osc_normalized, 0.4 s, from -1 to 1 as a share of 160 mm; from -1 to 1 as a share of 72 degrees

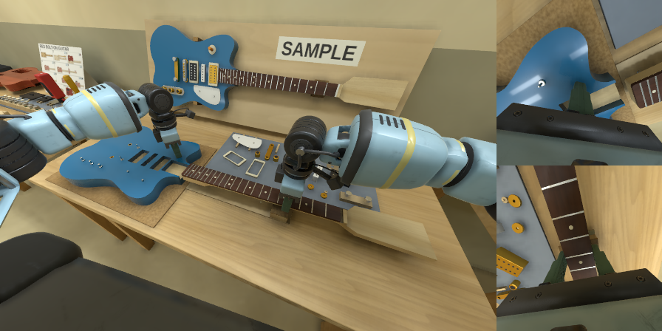R 479 -19 904, -1 0 -100, -100 10 1, 46. L 575 393 900, 0 0 -100, -75 -67 0, 0. Base. Head 15 45. Camera 195 21 1303, 68 18 -71, 26 -97 0

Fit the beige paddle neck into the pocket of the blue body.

[0.007, 0.028, -0.022, 0.003, 0.001, -0.010, 0.34, 0.000, 0.000, 0.000, 0.000, 0.000, 0.000, 1.00, 0.000, 0.000, 0.000, 0.000, 0.000]
